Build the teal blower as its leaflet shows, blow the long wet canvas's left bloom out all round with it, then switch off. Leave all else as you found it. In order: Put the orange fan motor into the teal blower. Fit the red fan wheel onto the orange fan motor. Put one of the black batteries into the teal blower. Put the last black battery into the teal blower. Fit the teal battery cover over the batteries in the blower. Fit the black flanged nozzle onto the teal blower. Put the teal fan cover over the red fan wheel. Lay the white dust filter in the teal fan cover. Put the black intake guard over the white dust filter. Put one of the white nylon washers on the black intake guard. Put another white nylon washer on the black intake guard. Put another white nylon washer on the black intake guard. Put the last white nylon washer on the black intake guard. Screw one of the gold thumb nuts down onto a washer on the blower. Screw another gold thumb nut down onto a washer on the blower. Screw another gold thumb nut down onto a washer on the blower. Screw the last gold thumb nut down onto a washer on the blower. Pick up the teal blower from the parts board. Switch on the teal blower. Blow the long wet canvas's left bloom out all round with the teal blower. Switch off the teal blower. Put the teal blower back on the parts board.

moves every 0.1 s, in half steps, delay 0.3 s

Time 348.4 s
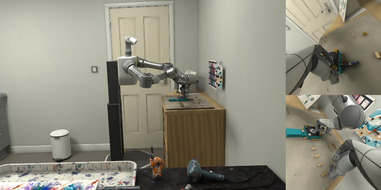C511 R584604809500600500583500556006t517535622i518567624m507547580r490544571e503561730 L605624861501600499540499408009t517465622i518428624m507452569r489453561e565552905

L499496504498398501500m500500502r500501503
L499498504497398499500m500500502
L496500508497398499500e525500578
L497498510496398499500
L498496507496398499500
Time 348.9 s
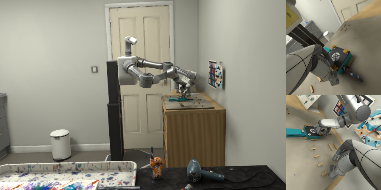C511 R584604809500600500583500556006t517535622i518567624m507547580r490544571e503561730 L606624861502600500593498462010t517468622i518430624m507453579r489457570e563550900

L498496507494396500500
L498496507494398500500
L496496508496398499500e495490622
L496498506496400499500
L496498506495406498500e494460580
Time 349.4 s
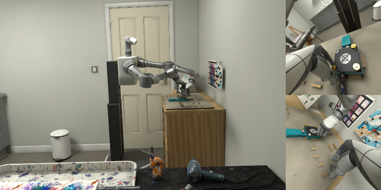C511 R584604809500600500583500556006t517535622i518567624m507547580r490544571e502561730 L606624862502600502583497555010t517468622i518430624m507453580r489457571e569550931

L495498504495416498500
L492496503494448500500
L492496503496482499500
hold
hold
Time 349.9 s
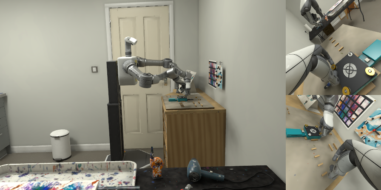C511 R584604809500600500583500556006t517535622i518567624m507547580r490544571e502561730 L606624863502600502508498600010t517468622i518430624m507453580r489457571e568540956

hold
hold
hold
hold
hold
Lt500497500i500504500
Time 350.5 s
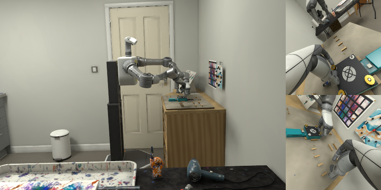C511 R584604809500600500583500556006t517535622i518567624m507547580r490544571e503561730 L606624863502600500500500600010t517468622i518430624m507453580r489457571e568538958

Lt501495500i501506500
Li500501499
L497498503t501495500i500500499
Lt501495500
Lt501495500
Lt500499499i500503499
Lt500497498i501507497m500500498r500500498
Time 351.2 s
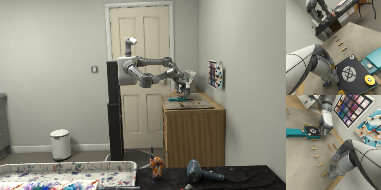C511 R584604809500600500583500556006t517535622i518567624m507547580r490544571e502561730 L606624863502600500501500600004t518462622i518431624m507453580r489457571e568538958

Lt500495497i501509496m500500496r500500497
Lt500494498r500500497
L499498503500516500500t500494498i501507498m500500497r500500497
L501498502502552499500t500495499i501505499m500500497r500500497e500562475
L500498500502580499500t500497499i501504499m500500497r500500497
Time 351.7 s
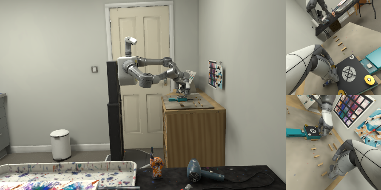C511 R584604809500600500583500556006t517535622i518567624m507547580r490544571e502561730 L606624862502600500501500600002t518461622i518432623m507453577r489457569e568538958

L497500499501594502500t500496499i501505498m500500497r500499497
L495500498501602502500t500495498i501506497m500500497r500499497e509528385
L495498498503604501500t500494498i501507497m500500497r500499497
L494496496504604501500t500494498i501507497m500500497r500499497
L493498498504604501500t500494498m500499497e486494346
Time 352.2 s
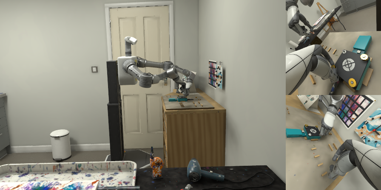C511 R584604809500600500583500556006t517535622i518567624m507547580r490544571e502561730 L606624862502600500558499581002t518461622i518432623m507453573r489456564e568550948

L494498500504604499500t500493498r500499498
L493496498506602498500
L491496499506602498500e467500391
L490498501506604498500e476496430
L491498503506604498500e488496470
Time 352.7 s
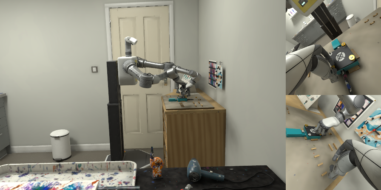C511 R584604809500600500583500556006t517535622i518567624m507547580r490544571e503561730 L606624861502600498600498497002t518461622i518434623m507452569r489455561e567551914

L491498503504604499500e501484496
L489498504504594499500t501492498i501505499m500499499r500499500e507494515
L491498503504556499500t501492498e501508515
L492500503t501492497i501504499
Lt500495498i500501499
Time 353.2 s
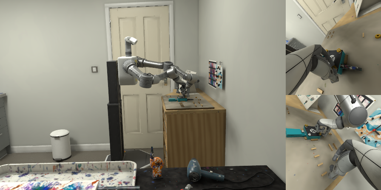C511 R584604809500600500583500556006t517535622i518567624m507547580r490544571e503561730 L606624861501600499555499416002t518461622i519434623m507452568r489454560e564548902

L495500504499502498500t500495498m500501502r500501502
L495500504t500495499m500501503r500501503
Li500501500m500501504r500501503
Lt500496499m500500501r500500501
Lt500499500m500500499r500500499
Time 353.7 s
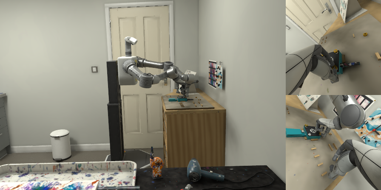C511 R584604809500600500583500556006t517535622i518567624m507547580r490544571e503561730 L605624861501600500540499408003t518462622i519435623m507452569r489454561e565548905

L495498504t500501500i500500499m500499497r500499498
Li500499500
Lt500501500i500498500m500500499r500500499
hold
L499496503t500503500i500496500
L499484503t500503500i500498500e500482487
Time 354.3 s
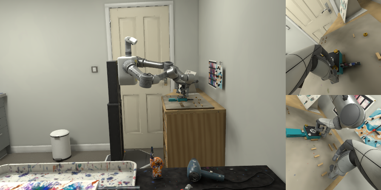C511 R584604809500600500583500556006t517535622i518567624m507547580r490544571e503561730 L605624861501600500540499408005t517464622i519434622m507451569r489454561e565548905

L497474503e502468489
L496470501t499503500m500501505r500501505e502468487
L496474501i499499501m500500506r500501506e500476487
L497482503m500500506r500501506
Lt500501500m500500506r500501505
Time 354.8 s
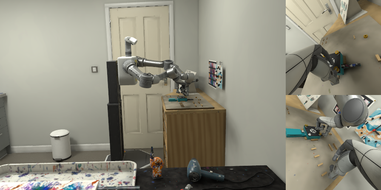C511 R584604809500600500583500556006t517535622i518567624m507547580r490544571e503561730 L605620861502600500540499408009t517467622i519431623m507452569r489454561e566544905

Lm500501505r500501504
Lm500500502r500501503
Lm500500502
Lr500500501e499522496
Le498534501
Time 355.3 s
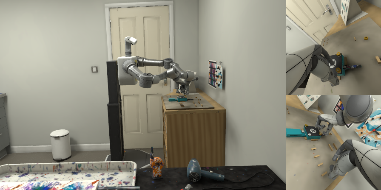C511 R584604809500600500583500556006t517535622i518567624m507547580r490544571e503561730 L605618861502600500540499408012t516469622i518430624m507453578r489456570e566540905

L497498503500496500500t500501500i500499500e497536497
L499488503500488500500e494526496
L499480503500474500500
L497486503500448500500
L497494503498422501500
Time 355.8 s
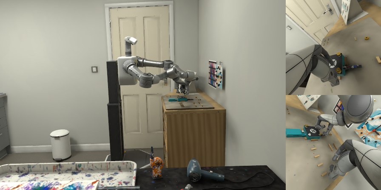C511 R584604809500600500583500556006t517535622i518567624m507547580r490544571e503561730 L605617861502600500542499409012t516469622i518429624m507453580r489456571e566545906

L497498503498406501500e493506485
L497498503498400501500
L497498503497398499500
L496498506497396499500e519508576
L496498506498396501500
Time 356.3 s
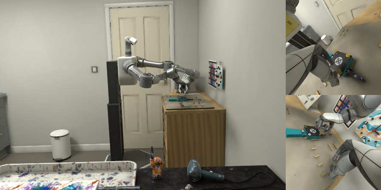C511 R584604809500600500583500556006t517535622i518567624m507547580r490544571e503561730 L605615861501600501593499463013t516470622i518429624m507453580r489456571e566547906

L496498506496396501500e515508611
L497496503496396499500
L497496503496396499500
L497498503496396499500e489500618
L497498503497398499500
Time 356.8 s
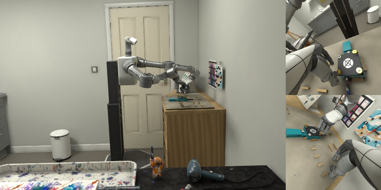C511 R584604809500600500583500556006t517535622i518567624m507547580r490544571e502561730 L605615861501600502582498557013t516470622i518429624m507453580r489456571e570549935

L497498503497404497500
L497500503497410497500
L494498502496416499500
L489500499496422499500e482544540
L492500501497420497500e476592529
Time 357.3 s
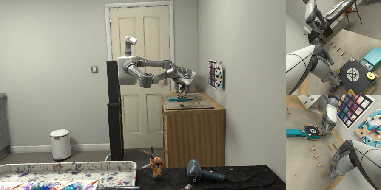C511 R584604809500600500583500556006t517535622i518567624m507547580r490544571e502561730 L605615862500600503511497599013t516470622i518429624m507453580r489456571e567546957

L500500506499408496500e477596512
L507496515499408496500
L527498535499434496500
L549498557499462498500
L567498579501482497500
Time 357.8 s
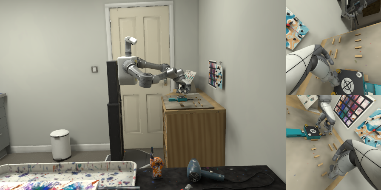C511 R584604809500600500583500556006t517535622i518567624m507547580r490544571e502561730 L606615862499600501435499576013t516470622i518429624m507453580r489456571e562557966

L576498592501492497500e490476539
L580498598500496500500
L579498596500496500500
L578498592501494497500
L570500582501494497500
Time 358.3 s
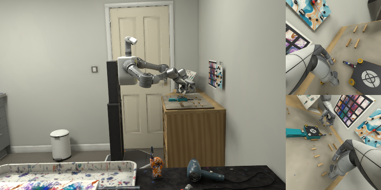C511 R584604809500600500583500556006t517535622i518567624m507547580r490544571e502561730 L622615881499600500417499555013t516470622i518429624m507453580r489456571e559560973

L550512559
L527528537499498498500
L510540518
L501540504
L496524499
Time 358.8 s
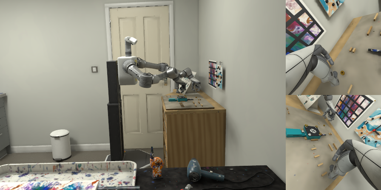C511 R584604809500600500583500556006t517535622i518567624m507547580r490544571e502561730 L641617902499600500415499552013t516470622i518429624m507453580r489456571e557556978

hold
hold
L496512495e503504490
L495528491e505512484
L495532491
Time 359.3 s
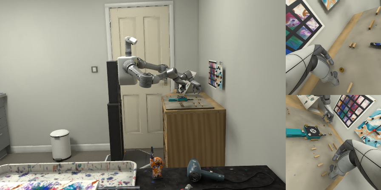C511 R584604809500600500583500556006t517535622i518567624m507547580r490544571e502561730 L641624903500600500415500552013t516470622i518429624m507453580r489456571e556560977

L494526494
L494520496
L496516499
L496514501
L498514501
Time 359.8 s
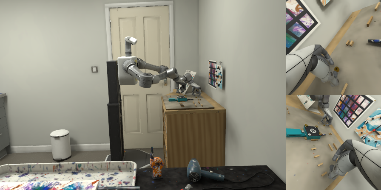C511 R584604809500600500583500556006t517535622i518567624m507547580r490544571e502561730 L641631901500600500414500552013t516470622i518429624m507453580r489456571e556563975

L498508501
hold
hold
Lt500498500i500502500
Lt501495500i501505500
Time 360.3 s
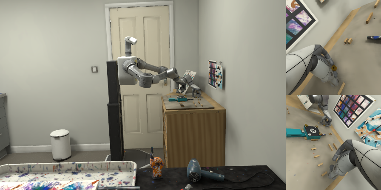C511 R584604809500600500583500556006t517535622i518567624m507547580r490544571e502561730 L641635900500600500414500552013t516470622i518429624m507453580r489456571e556566974

hold
Lt501495500i501505500
Lt501495500i500505500
Lt501495500i500505500
Lt500498499i500502499
Lt500496498i501505497m500500498r500500498
Lt500493497i501507496m500500496r500500497
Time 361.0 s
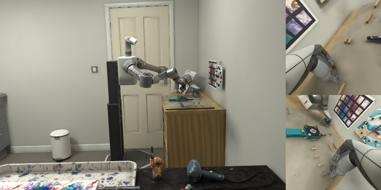C511 R584604809500600500583500556006t517535622i518567624m507547580r490544571e502561730 L641635901500600500414500552005t517464622i519434624m507453580r489456571e556566974

Lt500493497r500500497
Lt500492498i501507497m500500497r500500497
Lt500492498m500500497r500500497
Lt500493498m500500497r500500497
Lt500493498i501508497m500500497r500500497
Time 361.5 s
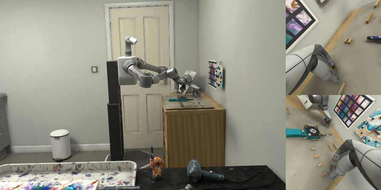C511 R584604809500600500583500556006t517535622i518567624m507547580r490544571e502561730 L641635901500600500414500552003t517463622i519435623m507453576r489456569e556566974

Lt500493498m500500497r500499497
L498496501
L498478501t500493498m500500497r500499497
L496458501t500493498
L494442502t500493498m500499498r500499498
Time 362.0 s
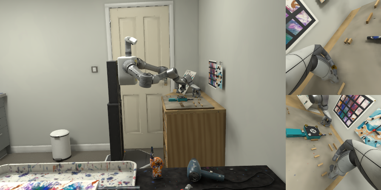C511 R584604809500600500583500556006t517535622i518567624m507547580r490544571e502561730 L641635900500600500414500552003t517463622i519435624m507453572r489456564e556566974

L493436498t500493498m500499498
L482442489500494500500t500493498r500498499
L468456479500488500500t500492498
L445472462500480500500t500492498e501502497
L422488446501472502500t500492498
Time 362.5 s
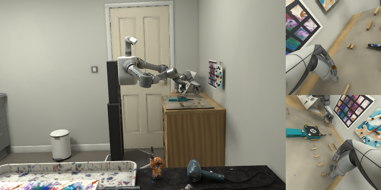C511 R584604809500600500583500556006t517535622i518567624m507547580r490544571e502561730 L640624900500600500414500552003t517463622i519436624m507452568r489454561e557560977

L409496438501466502500t500493497
L406498435500464500500t500493497
L403500434500464500500t500493497
L403500434501466502500t500493498e512536437
L403502434501466502500t500493498e515534425
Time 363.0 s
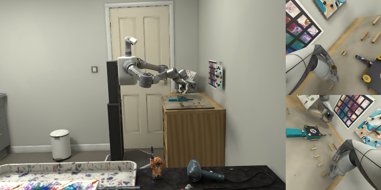C511 R584604809500600500583500556006t517535622i518567624m507547580r490544571e502561730 L624617889500600500405500532003t517463622i519436624m507452567r489453560e557563976

L406500435503466501500t500493498e513536415
L414500440503468501500t500493498e508538413
L426502449501472502500t500493498e502534419
L451512468501482502500t499493498
L476520485503492501500t499493498
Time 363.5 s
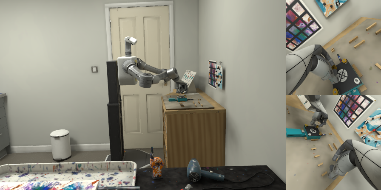C511 R584604809500600500583500556006t517535622i518567624m507547580r490544571e502561730 L599617871500600500400500499003t517463622i519436624m507452567r489453560e559574959

L490516497t499493498
L496506499500500500500t499493498
L496500501t499493498
Lt499492498
Lt499492498
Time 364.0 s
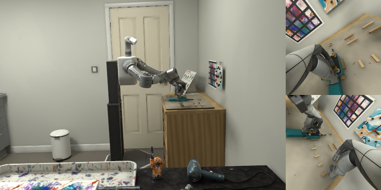C511 R584604809500600500583500556006t517535622i518567624m507547580r490544571e503561730 L588620863500600501401500484003t517463622i519436624m507452567r489453560e559580947

L499502503t499492497
L497504503t499492497
L497506503t499492497
L496506501t499493498
L498504501t499493498
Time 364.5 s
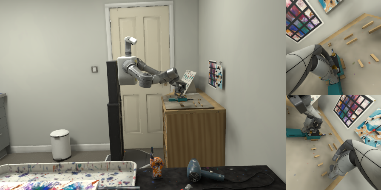C511 R584604809500600500583500556006t517535622i518567624m507547580r490544571e503561730 L588621863500600500401500485003t517463622i519436624m507452567r489453560e558580947

Lt499493498
Lt499493498
Lt499493497
Lt499493497
L497502503t499493498
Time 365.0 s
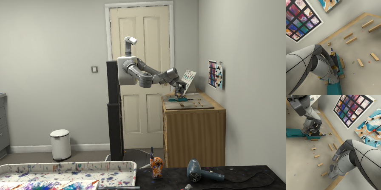C511 R584604809500600500583500556006t517535622i518567624m507547580r490544571e503561730 L587622863500600500401500485003t517463622i519436624m507452567r489453560e558581947

L497506503t499493498
L497506503t499493498
L498506501t499493498
L498504501t499493498
Lt499493498
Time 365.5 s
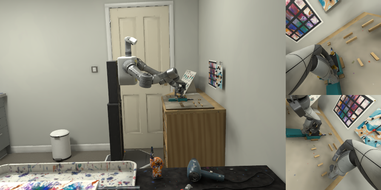C511 R584604809500600500583500556006t517535622i518567624m507547580r490544571e503561730 L587623863500600500401500485003t517463622i519436624m507452567r489453560e558582947

Lt499493497
Lt499493497
Lt499493498e505490502
Lt499493498e521456506
Lt499493498e537420504
Lt499493498e542402498
